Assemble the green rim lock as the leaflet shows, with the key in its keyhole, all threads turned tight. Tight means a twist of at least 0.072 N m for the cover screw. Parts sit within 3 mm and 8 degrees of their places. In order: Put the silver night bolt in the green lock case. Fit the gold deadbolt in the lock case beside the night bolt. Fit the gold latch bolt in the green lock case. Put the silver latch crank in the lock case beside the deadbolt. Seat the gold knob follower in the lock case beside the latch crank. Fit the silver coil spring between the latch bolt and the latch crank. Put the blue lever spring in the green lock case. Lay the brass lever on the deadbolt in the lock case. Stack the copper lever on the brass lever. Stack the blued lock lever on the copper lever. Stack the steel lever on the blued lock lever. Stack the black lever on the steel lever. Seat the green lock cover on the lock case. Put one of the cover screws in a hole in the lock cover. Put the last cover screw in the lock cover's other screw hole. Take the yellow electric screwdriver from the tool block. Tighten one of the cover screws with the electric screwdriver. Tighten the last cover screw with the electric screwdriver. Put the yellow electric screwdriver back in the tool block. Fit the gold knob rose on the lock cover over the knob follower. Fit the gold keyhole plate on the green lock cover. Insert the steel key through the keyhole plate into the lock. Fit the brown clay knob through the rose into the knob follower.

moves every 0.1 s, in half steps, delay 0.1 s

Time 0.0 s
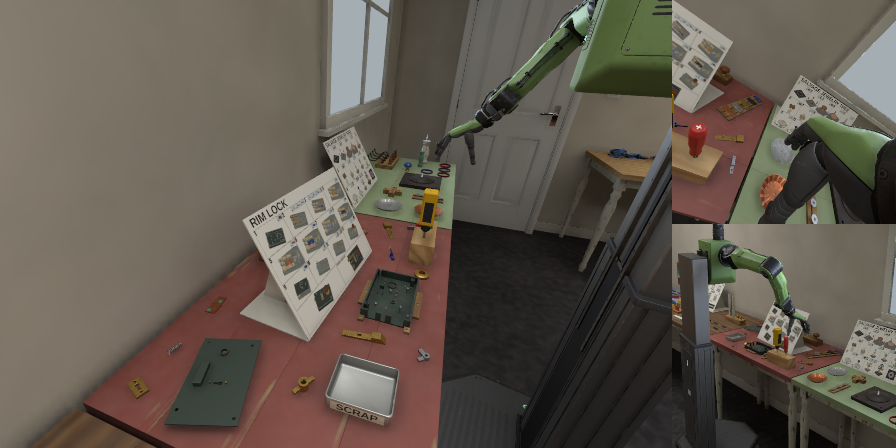C527 R604570515500600500413500549096t515488623i521606624m504606625r487607622e675469515

hold
Rm500498500
Ri498500500m500481499r500489501
Ri496500500m500456485r500458494
Ri495500500m502445462r502437467
Rm502460456r503450448
Ri498500500r502479458
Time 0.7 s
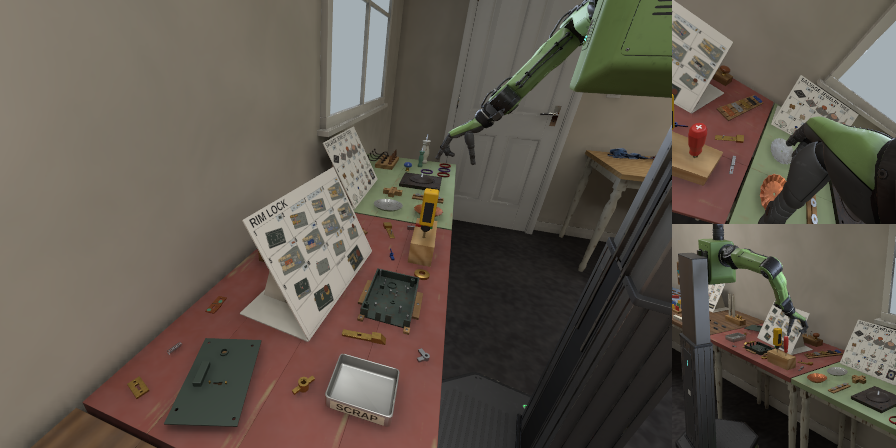C527 R604570515500600500413500549072t515488623i516604624m506545584r490540580e675469515

Rr501496480
Rm500499494r500499493
Rt500501500i500499500m500500495r500500495
Rt500509501i500491501r500501496
R502504501500498500500t500513501i500488501
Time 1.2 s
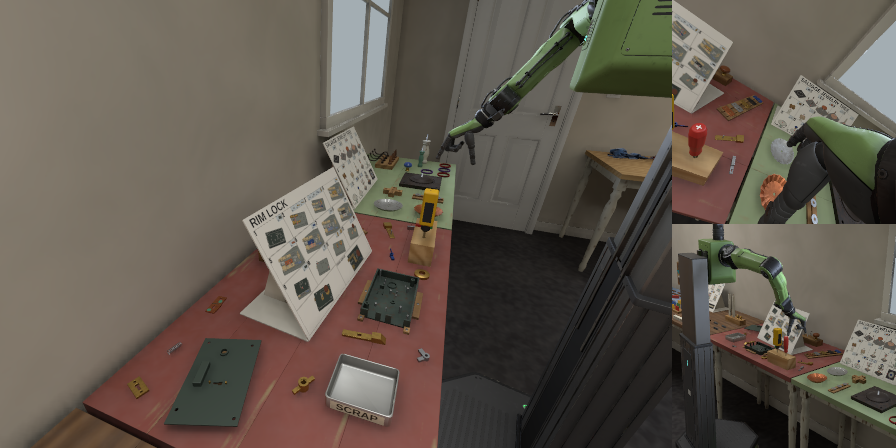C527 R604570515500600500413500549063t515493624i516599625m506544574r490540566e675469515

R505508503498496499500t500515501i500485501
R508510507498496499500t500513500i500486500
R515516511499492497500t500513500i500487500
R523526516499486497500t500514500i500488500
R540540527498478496500t500512500i500488500
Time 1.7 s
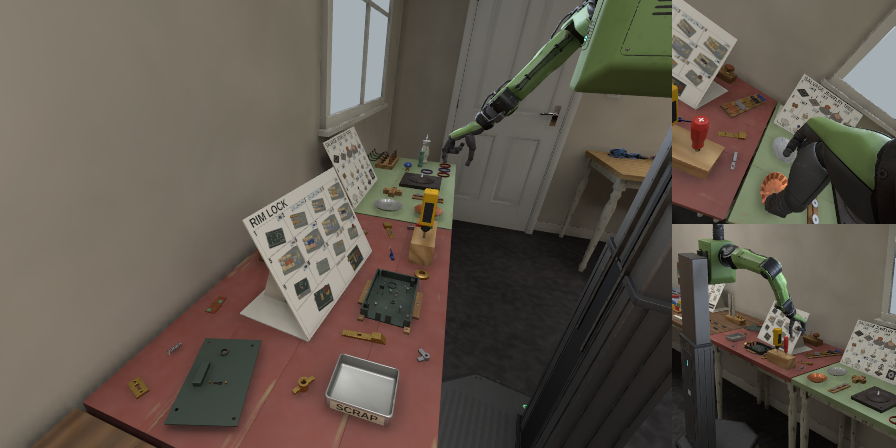C527 R607575518502600499409502541030t515515624i516578625m506543574r490540566e677470515

R560550539498470496500t500510500i500488500
R581554548498466499500t500509500i500490500
R591548550500464500500t500508500i500496500
R599538548501464503500t500503500i499497500
R604528544502466504500t500503500i499498500
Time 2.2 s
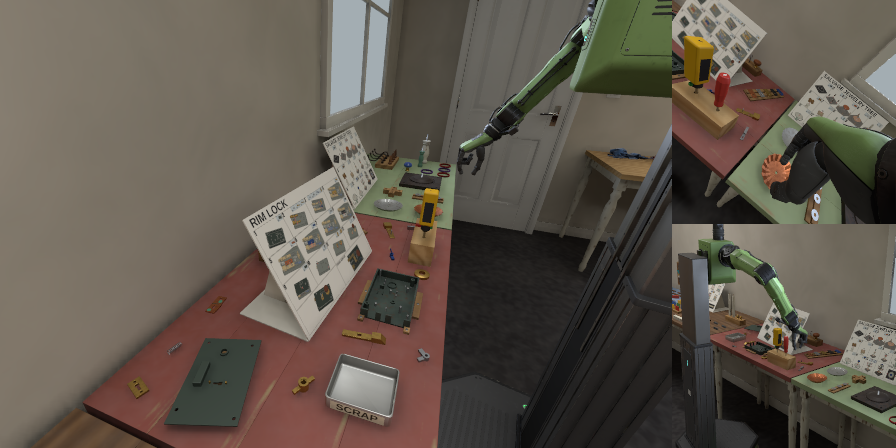C527 R626586529502600499401503515014t515526624i516567625m506543574r490540566e685476510

R609520539504468505500t500505499i500493499r500500499
R611510536506470506500t500501500i500499500r500499500
R613502532508472509500t500506498i501493498m500500499r500500499
R613494528510474510500t500499500i500502500m500500501r500500501
R613488523512476511500m500500501
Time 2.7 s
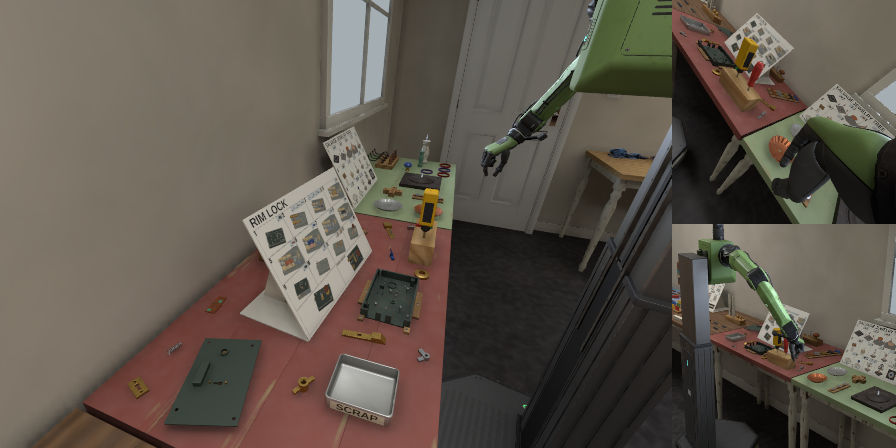C527 R658588540494600506401494487008t515530624i516563625m506543574r490540566e692482504

R614480519513476510500i499504501
R614474514515478511500
R611468511519480511500
R609466507521482512500
R605462502524484511500
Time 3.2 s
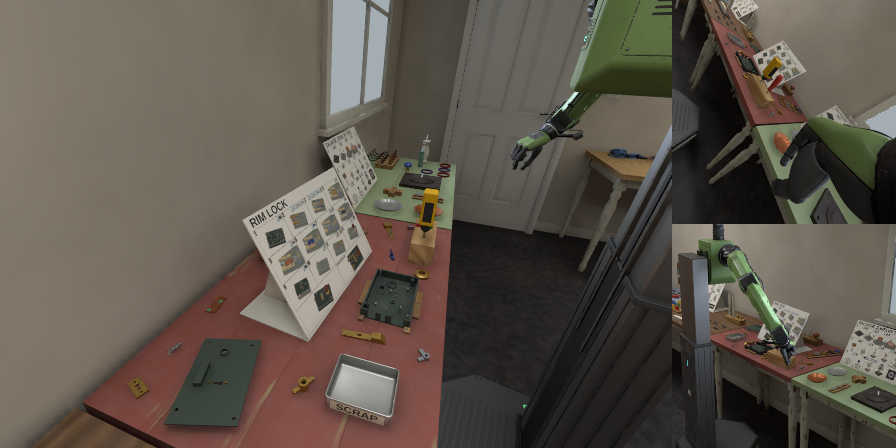C527 R686580544481596519406488467011t515528624i515565625m506543575r490540567e698488497

R586466499522488510500
R564474497518492508500
R538484499513496505500
hold
hold
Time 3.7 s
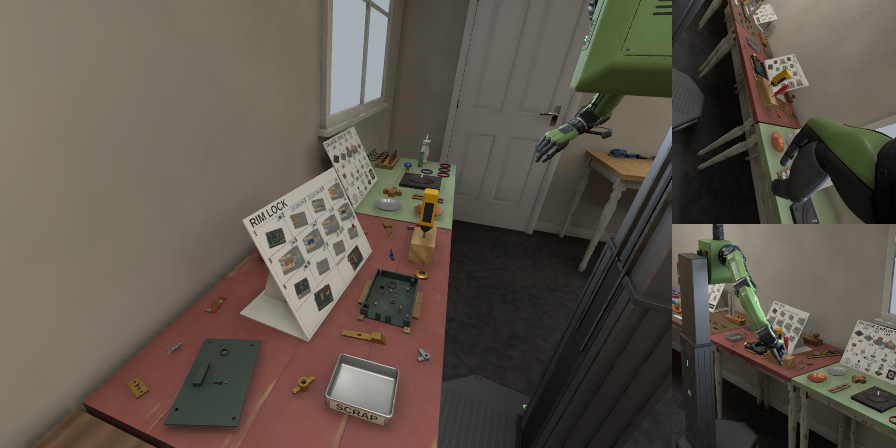C527 R698575544475592530409488461011t515528624i515565625m506543575r490540567e701492493

hold
hold
B499500502
B497500509
B494500518
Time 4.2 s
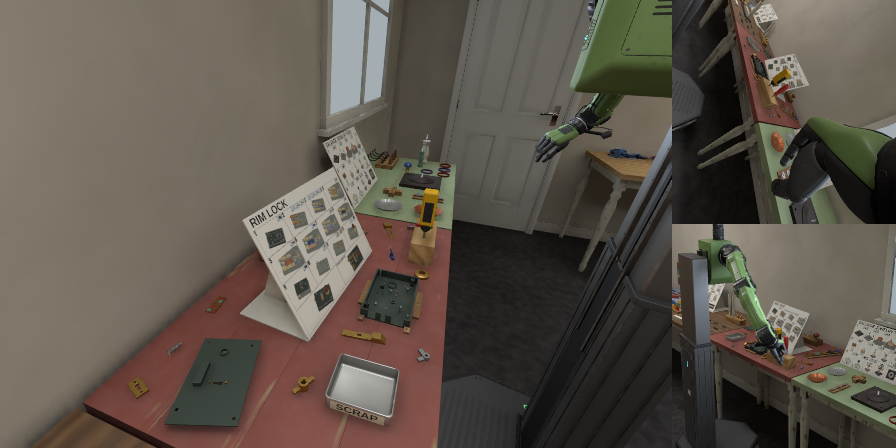C527 R697575544475592529409488461011t515528624i515565625m506543575r490540567e700492494

B490500528
R497498501 B486500537
B483499545
B481499553
B478499560
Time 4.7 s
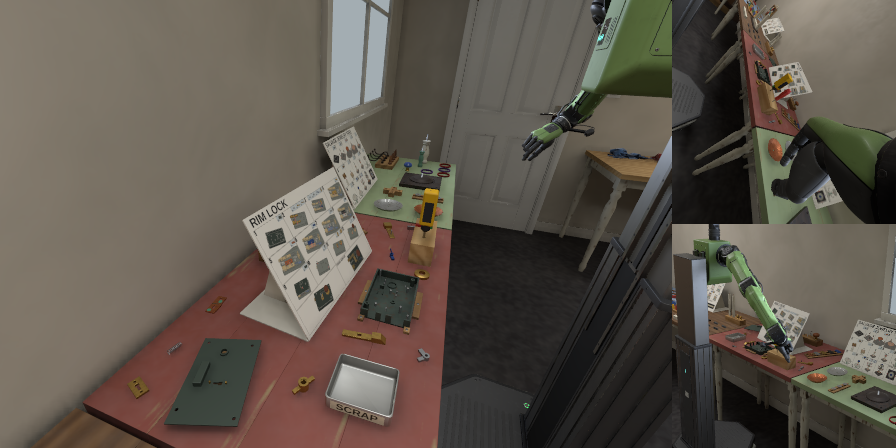C527 R682575548471592525415487449011t515528624i515565625m506543575r490540567e692492498

B475499567
R498500499 B473498573
B472498578
B470498581
B469497584
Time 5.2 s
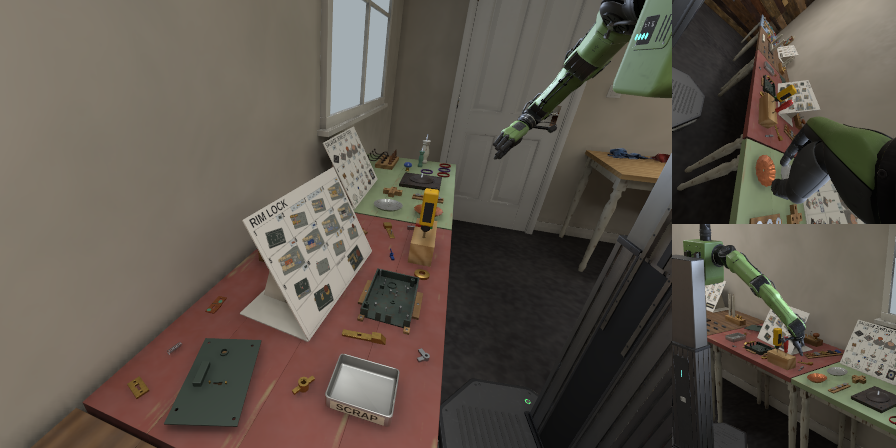C527 R652575549465592517431487428011t515528624i515565625m506543575r490540567e675492504

R500500500 B468497587
B468497587
B468497585
B468497585
B469497584
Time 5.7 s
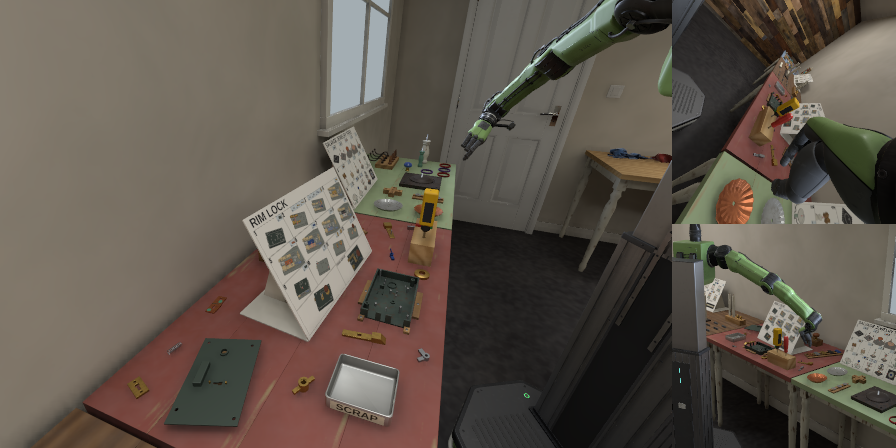C527 R615575539462592504459488410011t515528624i515565625m506543575r490540567e654492505

B470497581
B472498576
B473498570
B476498566
B478498560
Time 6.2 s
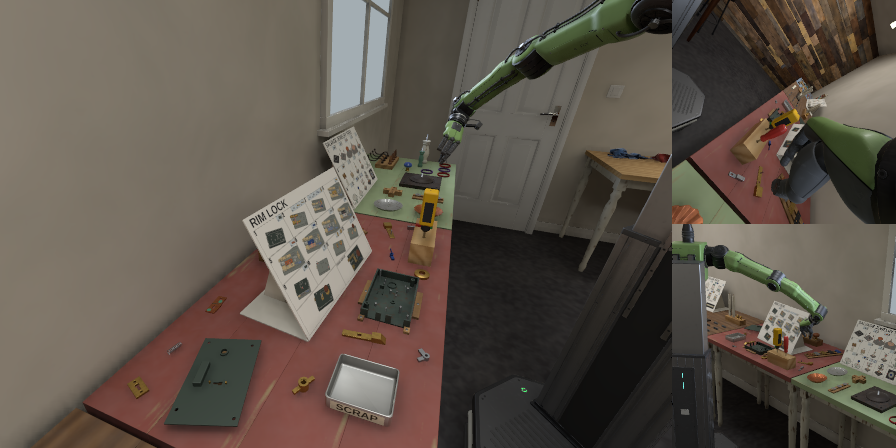C527 R592575525462592495482487402011t515528624i515565625m506543575r490540567e637492500

R500500500 B481498552
B483499544
R502500501 B487499536
B490499528
R502500501 B493499520
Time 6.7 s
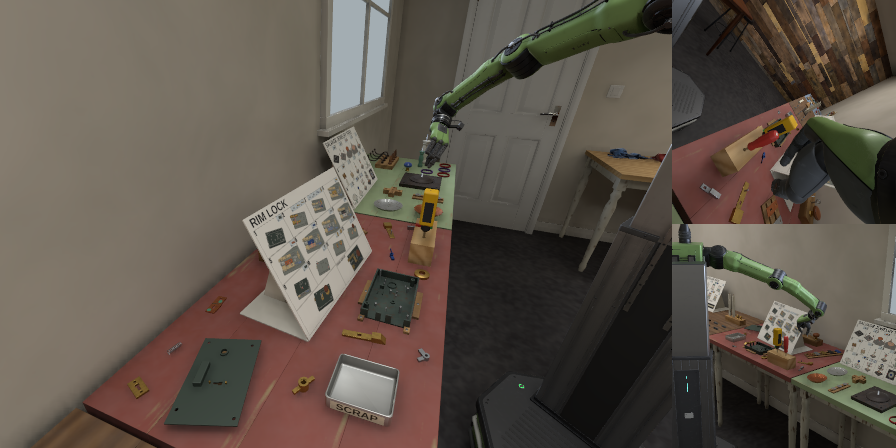C527 R580575514463592489497488401011t515528624i515565625m506543575r490540567e628492496

B496499510
R502500501
hold
hold
hold
B500500500
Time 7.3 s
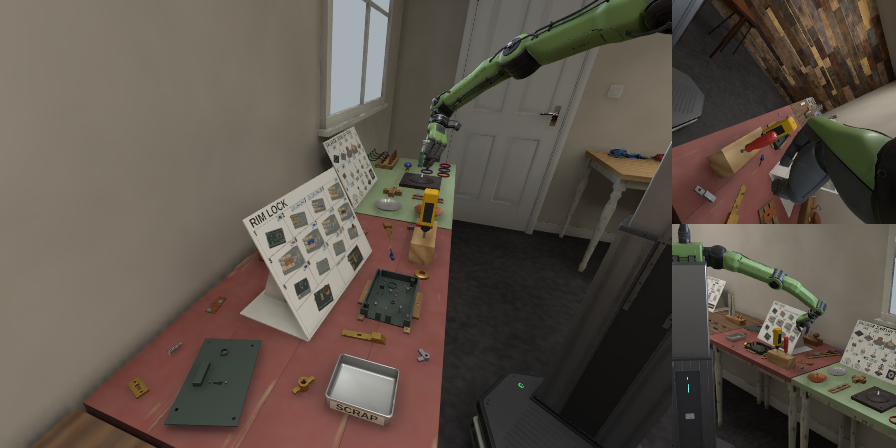C527 R580575513463592489498488401011t515528624i515565625m506543575r490540567e627492495

R500506500e500508500
R500518500e500518500
R500532500e500532500
R500542500e500540500
R500550500e502546501
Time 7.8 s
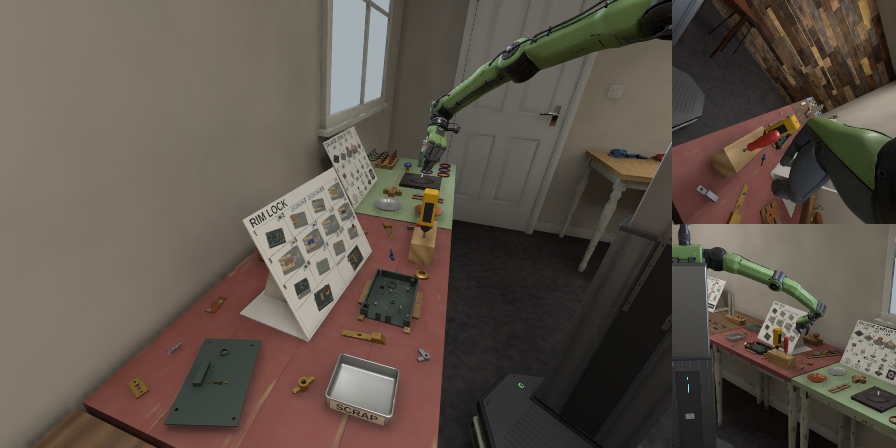C527 R580580513463592489498488401011t515528624i515565625m506543575r490540567e627498495

R500558500e504550500
R500558500e503550499
R499554502e502548501
R499548502e500546500
R499550502e500548500
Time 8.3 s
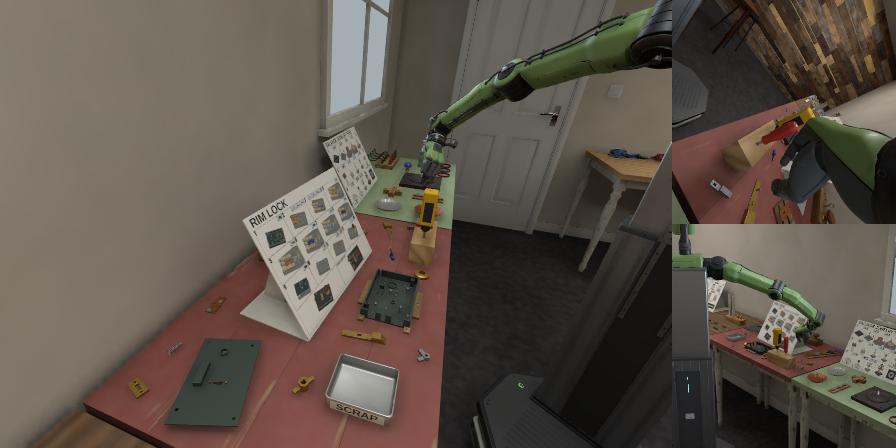C527 R580594513463592490498488401011t515528624i515565625m506543575r490540567e628511495

R499550502e500548500
R499548502e500546500
R499550502e500546500
R499548502e500546500
R499548502e500546500
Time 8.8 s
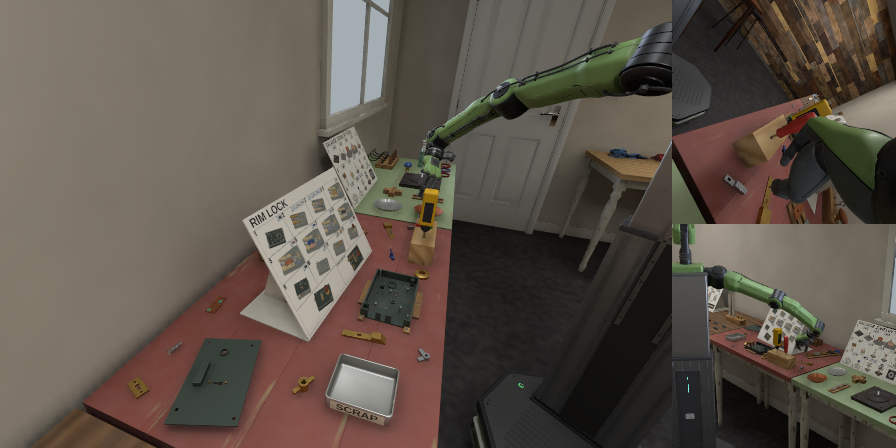C527 R580606513463592490498489401011t515528624i515565625m506543575r490540567e628523495

R499548502e500546500
R499550502e500548500
R499550502e500548500
R499548502e500546500
R499540502e498546499
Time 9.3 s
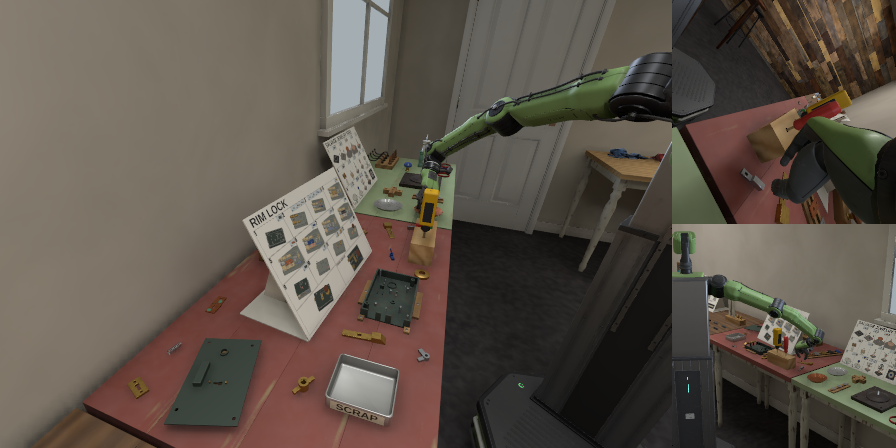C527 R580618513463592490498488401011t515528624i515565625m506543575r490540567e628536495

R497530501e496538500
R498516499
hold
R503500499
hold
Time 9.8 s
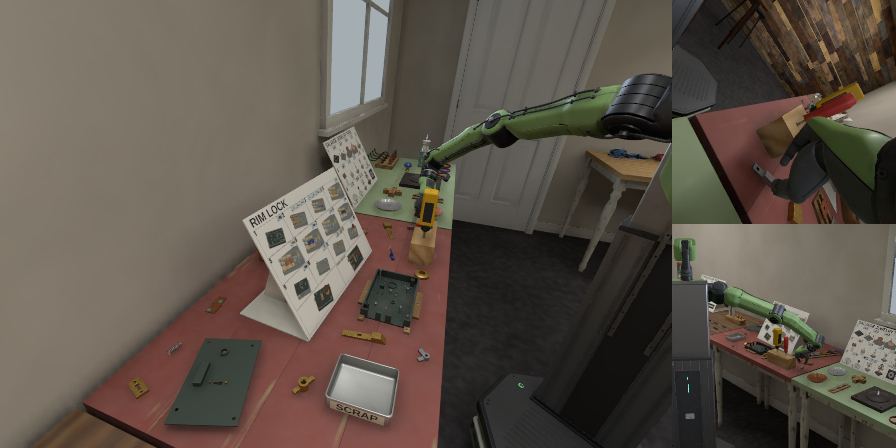C527 R580624513463592489498488401011t515528624i515565625m506543575r490540567e627541495

hold
hold
R491506495505498499500
R485512489511496497500
R483526486513496501500
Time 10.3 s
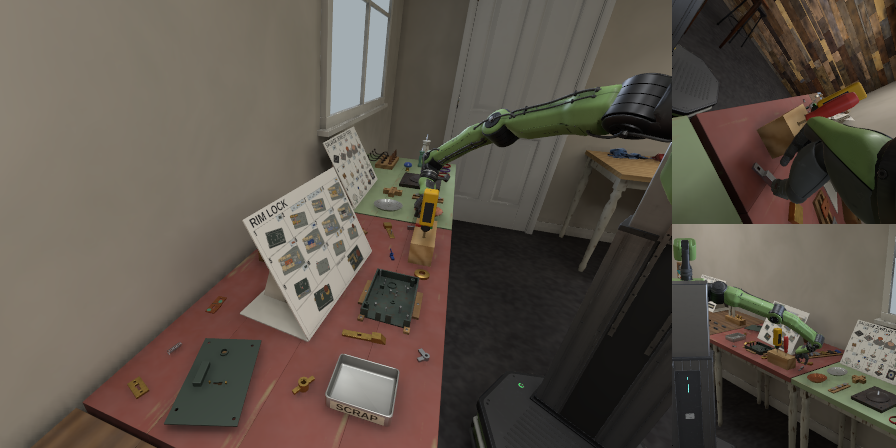C527 R578625512464593492499491400011t515528624i515565625m506543575r490540567e626539495

R487540483515498506500
R493542489511500509500
R499532495507502511500
R501522498504502509500
R501514498503502506500
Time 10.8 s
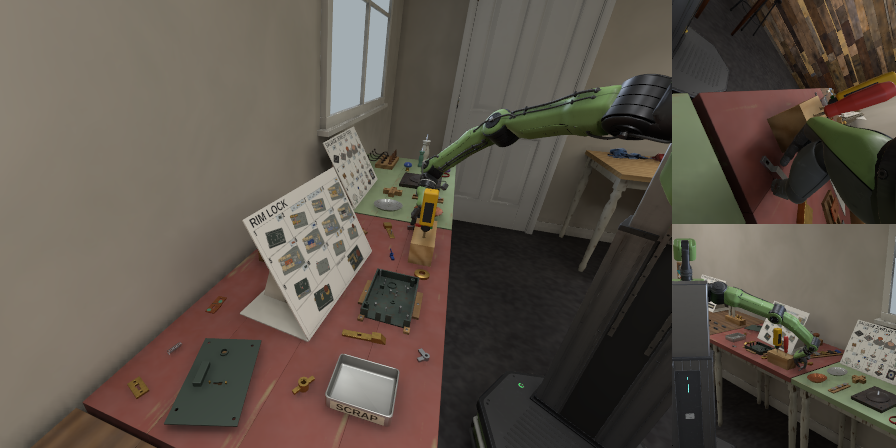C527 R576634510457590500499500400011t515528624i515565625m506543575r490540567e628540496

hold
R500502500
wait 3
Rt500504500i501496500
hold
Rt500504500i501495500
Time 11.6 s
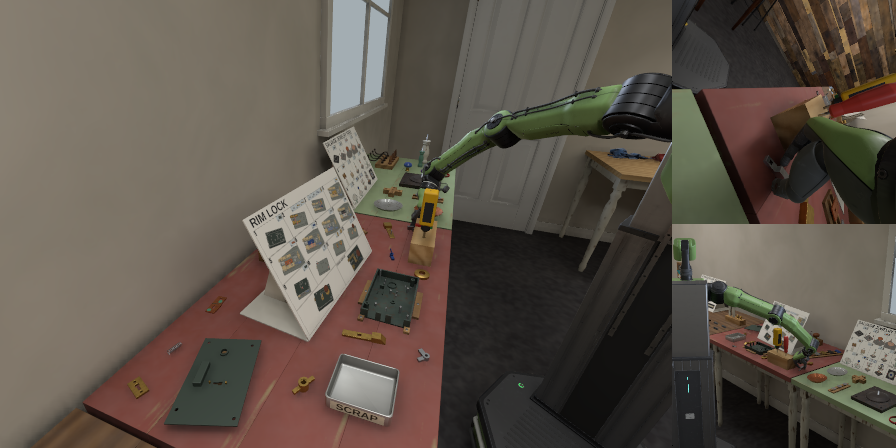C527 R576634510456590500499500400007t515531624i515564626m506543575r490540567e629541496

R499502502500500500500t500503501i501494500
R501502503t500503501i501494500
Rt500504500i501493499
Rt500506499i501492499
Rt500506499i501492499
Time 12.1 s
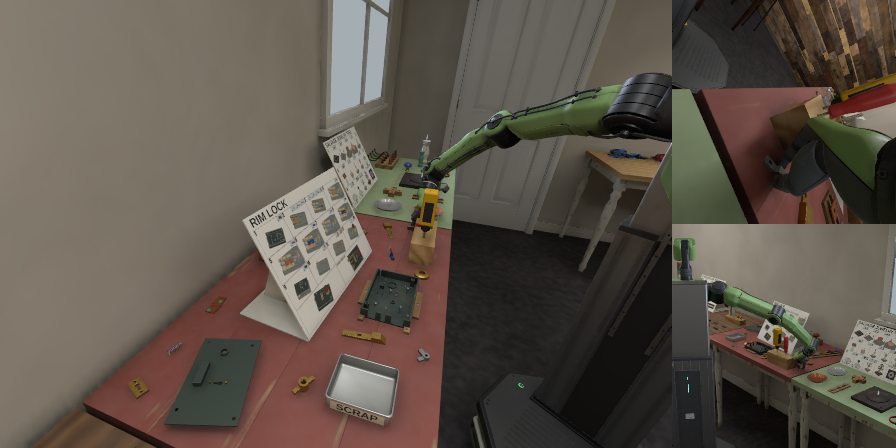C527 R576634510456590500499500400001t515536625i516559626m506543575r490540567e629541496

Rt500501499i500497499
Rt500506498i501491497m500500499r500500499
Rt501513495i502485494m500500497r500500497
Rt502517494i504482493
R500500500i503482493m500500497r500500497
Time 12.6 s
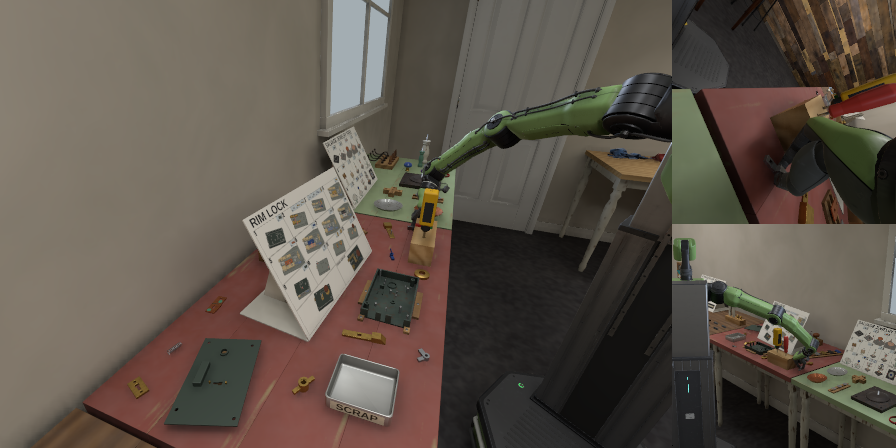C527 R576634510456590500499500400000t515537624i516557626m506544572r490540564e629541496

R502496501498500499500m500500497r500500497
R502490501495500497500m500500497r500500497
R499480502493500496500t501511497i502488496m500500497r500500497
R497474501491498495500t501507498i501492497m500500497r500501497
R500472500491498495500m500500497
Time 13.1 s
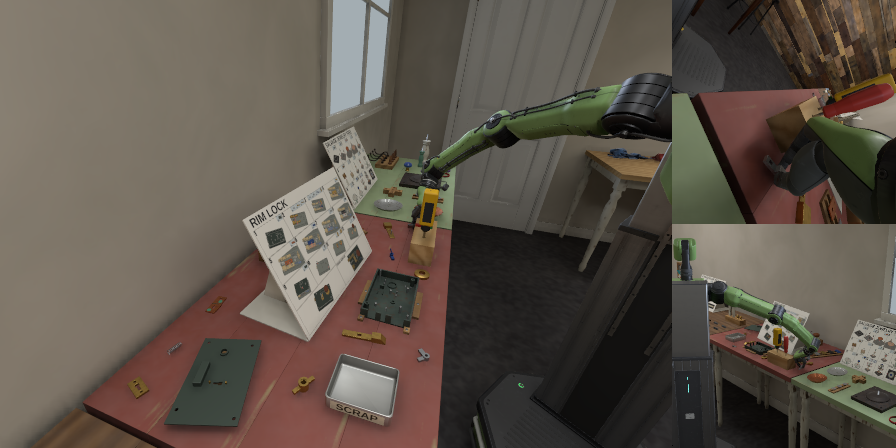C527 R576631511458591496499495400000t515537624i516557626m506544568r490540559e628541495

R500478500493500496500m500500497r500501498
Rm500500497r500501498
hold
hold
hold
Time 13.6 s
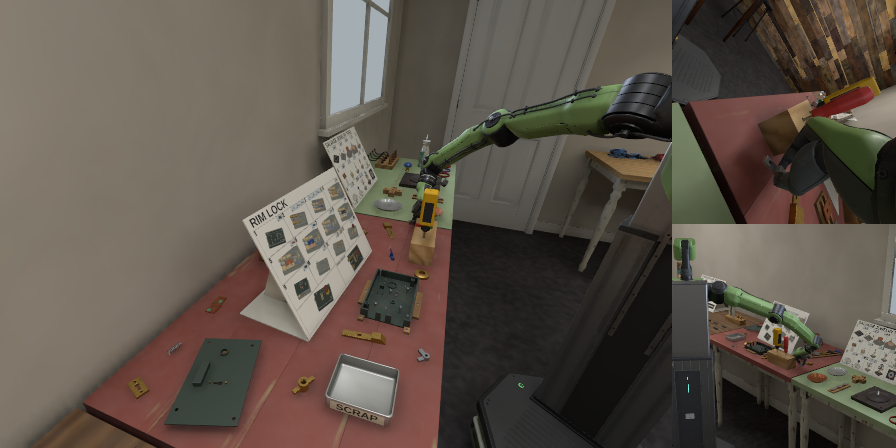C527 R576628510460591493499492400000t515537624i516557625m506544564r490542557e627540495

R499496502498500499500
R499490502
R499486502497498498500
R500482500495498497500
R495470501495494497500
R486458501496488500500
